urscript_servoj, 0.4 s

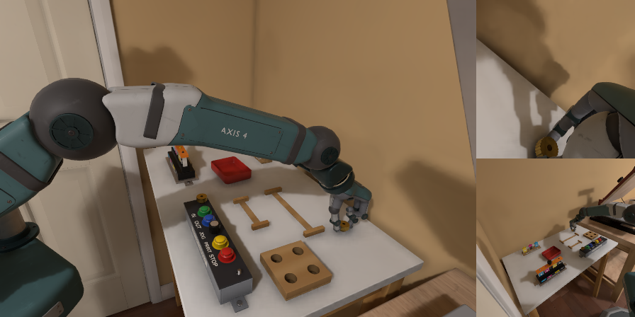R joints -49 50 60 34 0, 531 575 877, 0 0 -100, 65 76 0, 10, tips 15 28 124, 16 62 125, 7 43 72. Torso joints 492. Base. Camera 570 48 1263, -47 77 -43, 85 52 0
servoj([-0.8639, 0.8644, 1.0432, 0.5880, 0.0008])
rq_move(229)
set_thumb([0.015, 0.028, 0.124])
set_index([0.016, 0.062, 0.125])
set_middle([0.007, 0.043, 0.072])
set_torso([0.492])
set_base([0.000, 0.000, 0.0000])

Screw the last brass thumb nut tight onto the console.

servoj([-0.8632, 0.8104, 1.0086, 0.6760, 0.0002])
rq_move(255)
set_thumb([0.016, 0.045, 0.119])
set_index([0.018, 0.046, 0.120])
set_middle([0.007, 0.044, 0.068])
set_base([0.000, 0.000, 0.0001])
